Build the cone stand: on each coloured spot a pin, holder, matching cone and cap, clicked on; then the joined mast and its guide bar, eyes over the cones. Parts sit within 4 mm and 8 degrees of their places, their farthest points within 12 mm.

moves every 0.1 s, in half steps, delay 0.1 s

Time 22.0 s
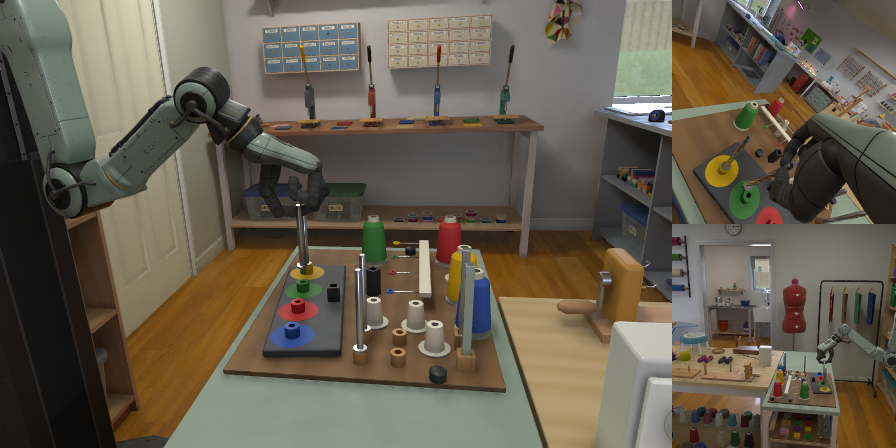C518 R482562455509600499597492521000t525543629i526566631m508554575r486552567e379548472

R498500504477500491500t501511495i501490494
R499500503480500492500
R498500501487500495500i501489494
R500500500492500496500
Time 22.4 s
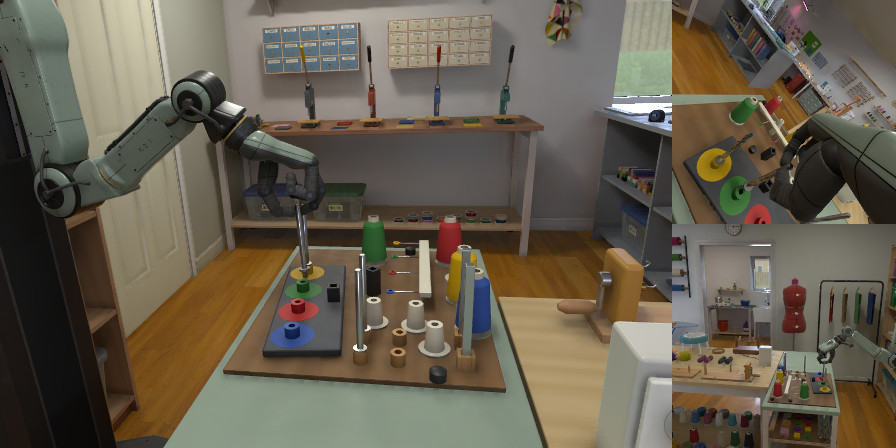C518 R482562455515598485597489522000t525543629i526566631m508554575r486552567e374549474

R500500500
hold
hold
hold
Rt501512494i501489493
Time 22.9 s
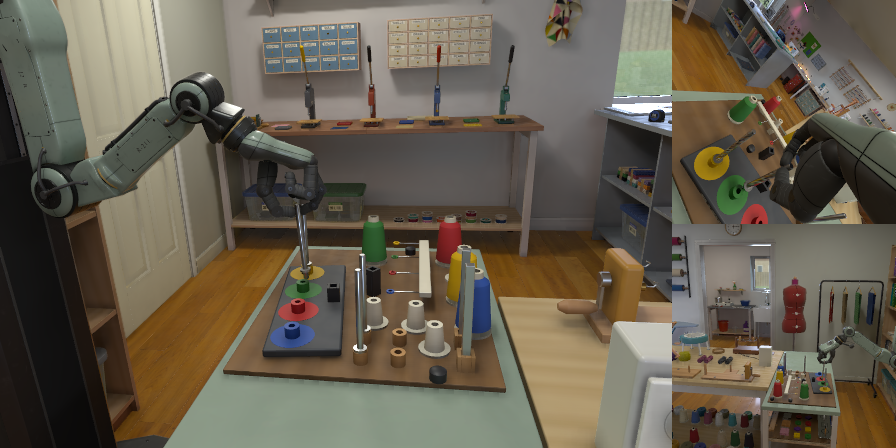C518 R482562455516597483597488523000t525543629i526566631m508554575r486552567e372549475

Ri501488493
hold
Rt501510495i502490494
Rt500507497i501494496
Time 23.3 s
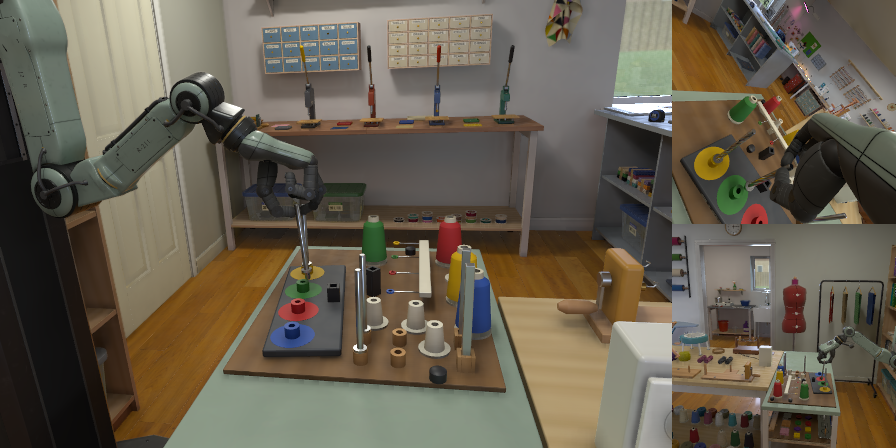C518 R482562455516597483597488523000t525543629i525566631m508554575r486552567e372549475

Rt500505498i501495497
hold
Ri501494497
R500500500502500503500t500506497
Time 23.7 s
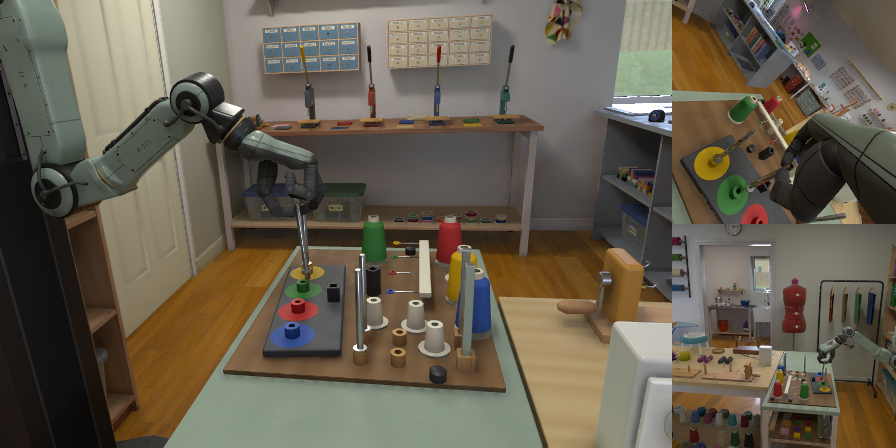C518 R482562455516597483597488523000t525543629i525566631m508554575r486552567e372549475

R501500497506500508500i501494496
R501502497507500510500i501493496
R501504497507500510500
R502504499506500508500t500507497
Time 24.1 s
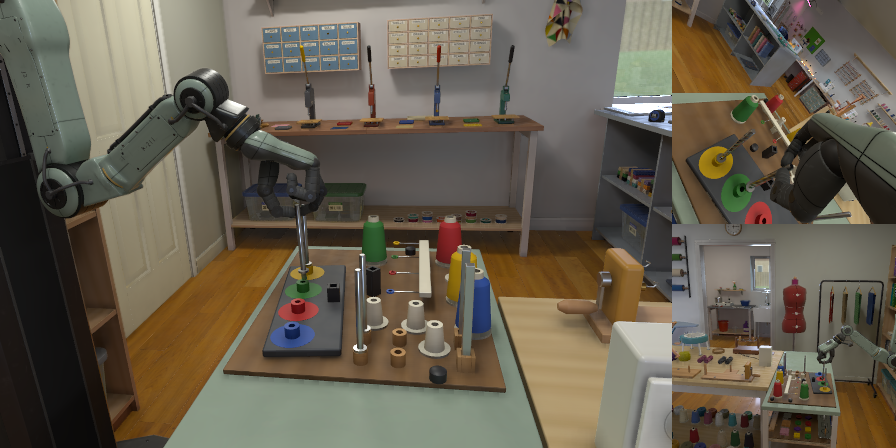C518 R482563454510599487597493522000t524543629i525566631m508554575r486552567e375549474

R500506500
R500510500
R500512500i501492496
R500512500t500508496
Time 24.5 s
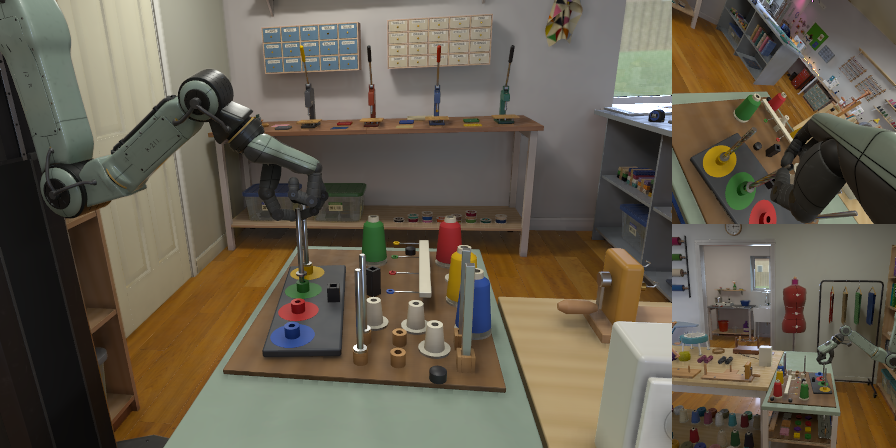C518 R482564454508599489597495522000t524543629i525566631m508554575r486552567e377549473

R498514501t501509496i502491495
Rt501510496i502489494
Rt501511495i502488493
Rt501512495
hold
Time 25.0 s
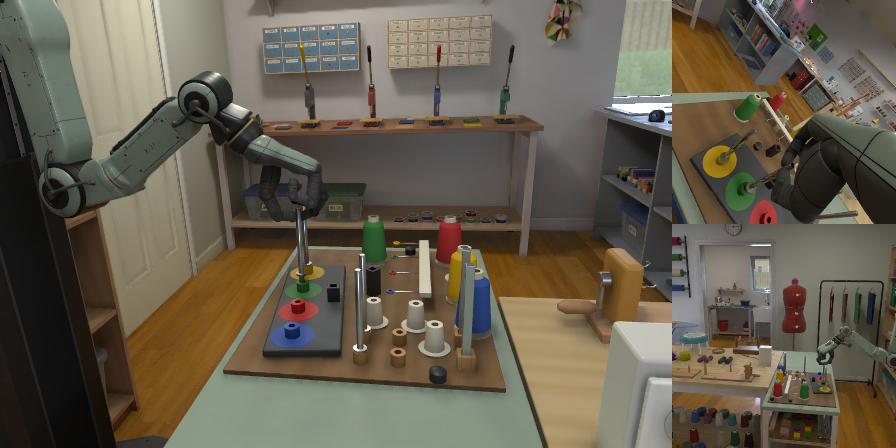C518 R482565454508599489597494522000t523543628i525566630m508554575r486552567e377549473

R499510498
R500502500
R500492500
R502488503
R505488504t501508496i502491495
R503494505t500505498i501494497
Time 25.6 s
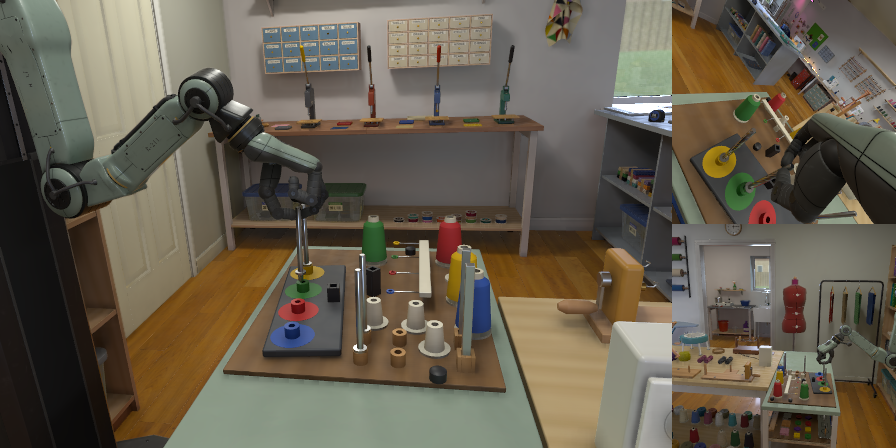C518 R482563455508599489597495522000t523543629i525566631m508554575r486552567e378549473

R502498503
hold
hold
hold
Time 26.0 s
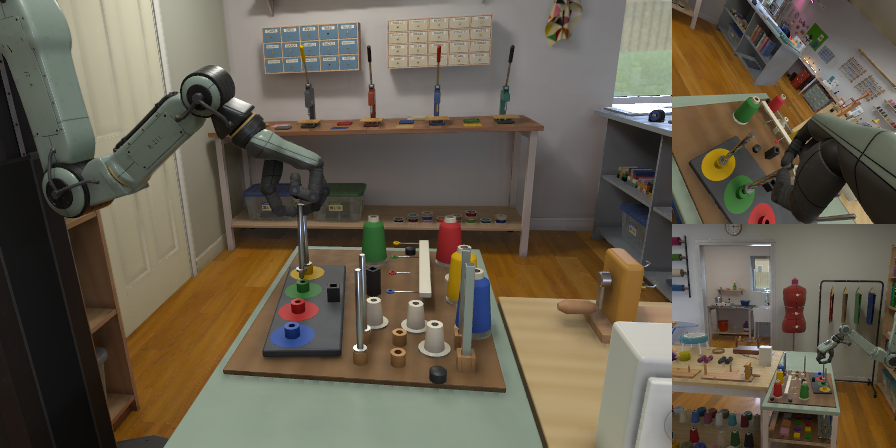C518 R483563455508599489597495522000t523543629i525566631m508554575r486552567e378548473

Rt501506498i502493496
hold
Rt501506497
Rt501507497i501492496
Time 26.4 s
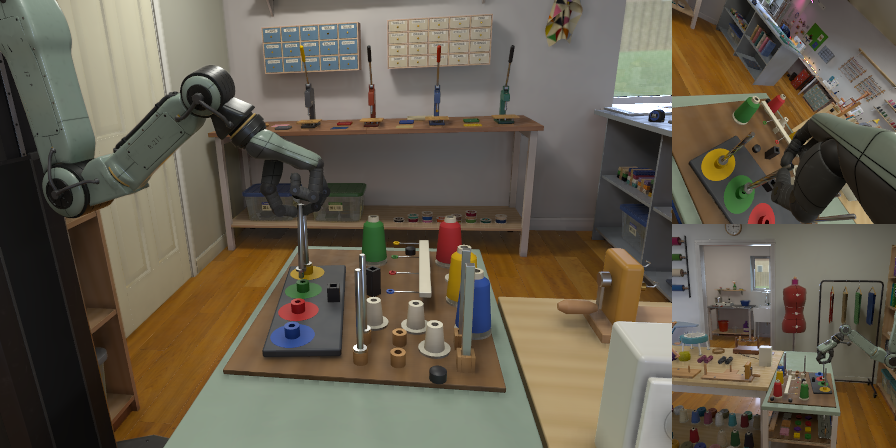C518 R483563455508599489597495522000t523543629i526566631m508554575r486552567e378548473

hold
Ri501492495
hold
Rt501508497
